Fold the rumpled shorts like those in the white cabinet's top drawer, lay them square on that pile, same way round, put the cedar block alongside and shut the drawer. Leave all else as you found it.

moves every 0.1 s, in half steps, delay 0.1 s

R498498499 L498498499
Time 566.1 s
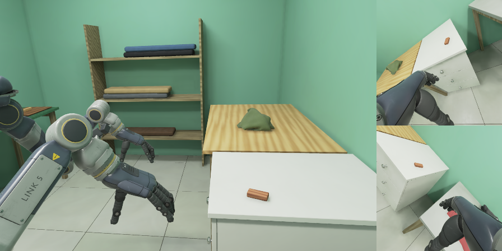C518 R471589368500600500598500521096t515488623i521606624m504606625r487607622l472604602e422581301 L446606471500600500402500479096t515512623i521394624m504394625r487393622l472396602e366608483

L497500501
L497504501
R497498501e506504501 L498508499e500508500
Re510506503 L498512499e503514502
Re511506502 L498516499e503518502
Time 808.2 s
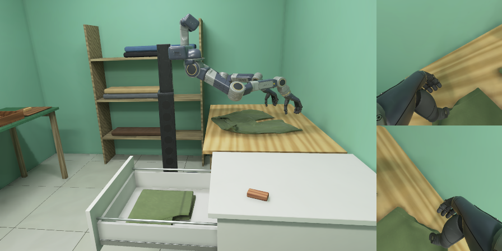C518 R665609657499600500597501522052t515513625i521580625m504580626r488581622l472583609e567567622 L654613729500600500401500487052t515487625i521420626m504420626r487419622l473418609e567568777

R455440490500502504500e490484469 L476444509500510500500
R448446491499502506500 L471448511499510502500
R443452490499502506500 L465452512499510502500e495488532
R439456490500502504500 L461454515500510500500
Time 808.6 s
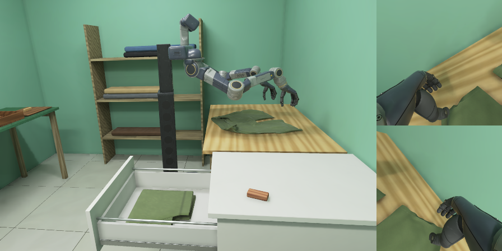C518 R656597655496600499598504520052t515513625i521580625m504580626r488581622l472583609e564565616 L650602730500600500400500493052t515487625i521420626m504420626r487419622l473418609e566566781

R435460488500502504500 L458458517500508500500
R434466487500502504500 L455462518500508500500
R431470488 L453466517499508502500
R431474488500502504500e470502471 L452468519499508502500
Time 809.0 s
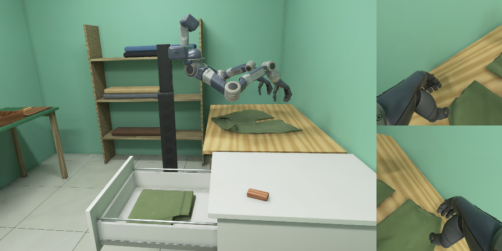C518 R643589652494600499598506518052t515513625i521580625m504580626r488581622l472583609e559566610 L642593734501600500400501500052t515487625i521420626m504420626r487419622l473418609e563566789

R429476487e472500472 L450470519500508500500
R429478487500500504500e470504476 L450472519502508501500
R429480487500500504500e469508478 L448474518501506503500
R428482488500502504500e468508479 L447476520499506502500
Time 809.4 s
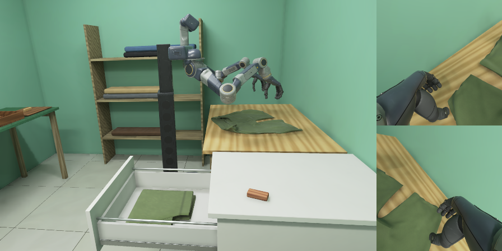C518 R626583648492600498598508517052t515513625i521580625m504580626r488581622l472583609e549568602 L630586738500600500400500507052t515487625i521420626m504420626r487419622l473418609e558567797

R426484487e467510481 L447480520500506500500
R426484487e464510482 L445480519500506500500
R427488486501500503500 L444482521499508502500
R427490486500502504500 L444484521499508502500
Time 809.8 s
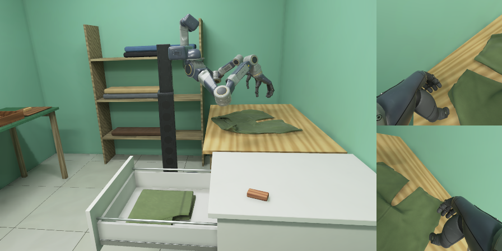C518 R612580646490600498598510516052t515513625i521580625m504580626r488581622l472583609e543570599 L620582742501600500401501510052t515487625i521420626m504420626r487419622l473418609e554568802

R427490486e459502479 L444488521500506500500e473504526
R427492486e447486467 L444488521502504501500
R426494485499500502500e440470460 L444490521502506501500
R426494485500502504500e433462459 L442490520499506502500
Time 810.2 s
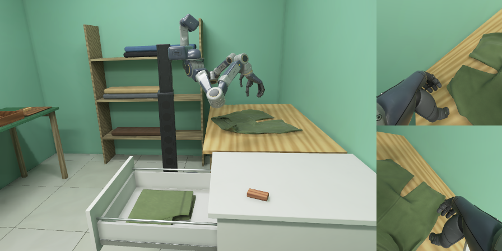C518 R596578642489599498598511515052t515513625i521580625m504580626r488581622l472583609e533570593 L608579746501600500401500515052t515487625i521420626m504420626r487419622l473418609e548570808

R429496487e438468471 L447492520499504502500
R442496489e445482480 L455494518500504500500
R454498492e452486486 L464498514500504500500
R466498494499500502500e465484489 L473498510
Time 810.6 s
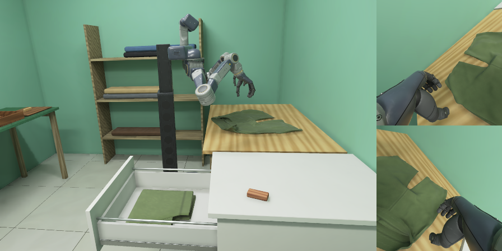C518 R580577639488599498598513514052t515513625i521580625m504580626r488581622l472583609e516564586 L595577751501600500402501519052t515487625i521420626m504420626r487419622l473418609e540573813

R477500496e476486493 L483498506
hold
L497498501500502500500
hold
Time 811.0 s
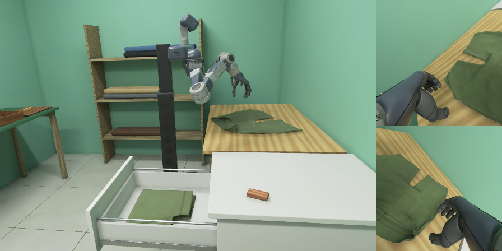C518 R577577638487599498598513514052t515513625i521580625m504580626r488581622l472583609e512562585 L593577752500600500402500520052t515487625i521420626m504420626r487419622l473418609e539573813

R497498501
Rt503501500i500503500m500501500 L497500501
Rt527516499i501512500m500510502r500504500
Rt549538487i503542489m500530501r499516501l498507498
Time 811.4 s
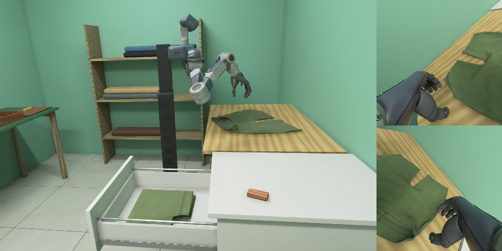C518 R576577638487599498598514514052t517514625i521582625m504581626r488581622l472583609e512562585 L593577752500600500402500521052t515487625i521420626m504420626r487419622l473418609e539573813

Rt550559470i505552479m500551492r497542492l494517494
Rt523568456i504541478m500555480r496549484l490532483
Rt493556461i502520485r496539482l491530481
Rt484534475i501508492r498519487l494519486
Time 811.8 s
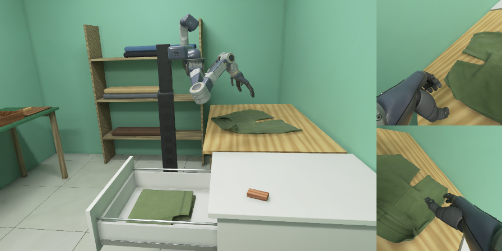C518 R577577638487599498598514514035t570589584i526637604m504643611r484633609l463613595e513562585 L593577752500600500402500521052t515487625i521420626m504420626r487419622l473418609e538573813

Rt493510492i500503497m500508493r499510491l498506494
Rt500494505i494483514m500487509r500499500l499501498
Rt495479513i491450527m499440518r501465517l502483511
Rt483467513i491421523m501403491r505416506l509443511
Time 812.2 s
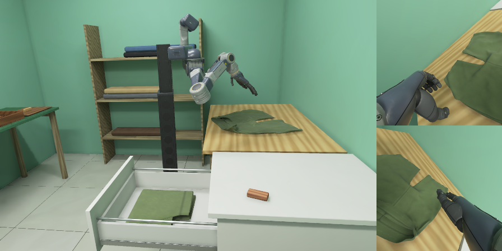C518 R577577638487599498598514514015t559594583i520621616m504628620r483631609l461616592e512562585 L593577752500600500402500521052t515487625i521420626m504420626r487419622l473418609e538573813

Rt470458503i497431509m502416456r507408464l515423485
Rt470465494i501457498m501457451r505441449l513442462
Rt480476493i501487498r502482462l510476464
Rt491490495i500496499m501499493
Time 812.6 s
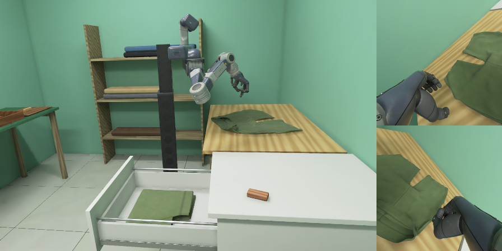C518 R576577638487599498598514514000t526550583i517553626m505544576r490541571l477539567e512562585 L593577752500600500402500521052t515487625i521420626m504420626r487419622l473418609e538573813

Rt497496499i500495499m501500498r500500495l501499494
R497502505t497497498l500500495
R496508514500496500500t497497499
R495514525501492503500t498498499
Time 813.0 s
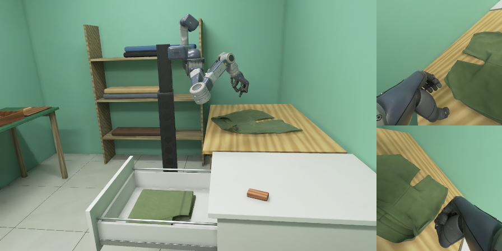C518 R576578639487599497598514515000t522545581i517548625m506544575r490540566l477539560e513563585 L593577752500600500402500521052t515487625i521420626m504420626r487419622l473418609e538573813

R493520535501488503500
R493526549500484500500
R491532559499480502500
R490536566499478502500
